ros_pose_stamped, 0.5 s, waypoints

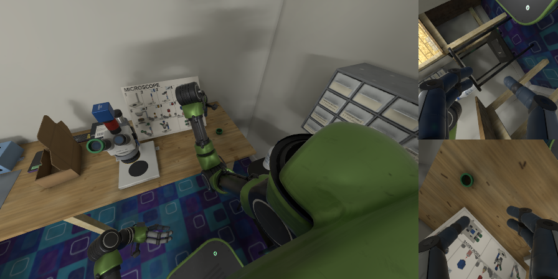R 585 -364 920, 8 -18 -98, -58 79 -19, 61, tips 0 -40 145, 12 38 147, -12 38 146. L 320 20 642, -43 -81 -40, 67 1 -75, 51, tips 0 34 146, 12 -33 147, -12 -33 147. Base. Camera 97 -47 1401, 55 -40 -73, -59 -81 0
right_pose: {position: {x: 0.5846, y: -0.3642, z: 0.9196}, orientation: {x: -0.306, y: 0.947, z: -0.098, w: 0.011}}
right_gripper: {position: 0.0606}
right_thumb: {thumb_x: 0.0000, thumb_y: -0.0395, thumb_z: 0.1452}
right_index: {index_x: 0.0115, index_y: 0.0380, index_z: 0.1469}
right_middle: {middle_x: -0.0115, middle_y: 0.0384, middle_z: 0.1464}
left_pose: {position: {x: 0.3196, y: 0.0204, z: 0.6417}, orientation: {x: 0.442, y: 0.710, z: -0.546, w: 0.035}}
left_gripper: {position: 0.0505}
left_thumb: {thumb_x: 0.0000, thumb_y: 0.0345, thumb_z: 0.1458}
left_index: {index_x: 0.0115, index_y: -0.0333, index_z: 0.1471}
left_middle: {middle_x: -0.0115, middle_y: -0.0330, middle_z: 0.1467}
base: {forward: 0.0000, left: 0.0000, turn_left: 0.000}

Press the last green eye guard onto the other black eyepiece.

right_pose: {position: {x: 0.5824, y: -0.4835, z: 0.8288}, orientation: {x: -0.267, y: 0.964, z: -0.002, w: 0.000}}
right_gripper: {position: 0.0609}
right_thumb: {thumb_x: 0.0000, thumb_y: -0.0394, thumb_z: 0.1452}
right_index: {index_x: 0.0115, index_y: 0.0389, index_z: 0.1469}
right_middle: {middle_x: -0.0115, middle_y: 0.0387, middle_z: 0.1464}
left_pose: {position: {x: 0.3196, y: 0.0202, z: 0.6417}, orientation: {x: 0.443, y: 0.710, z: -0.546, w: 0.035}}
left_thumb: {thumb_x: 0.0000, thumb_y: 0.0348, thumb_z: 0.1453}
left_index: {index_x: 0.0115, index_y: -0.0336, index_z: 0.1471}
left_middle: {middle_x: -0.0115, middle_y: -0.0328, middle_z: 0.1467}
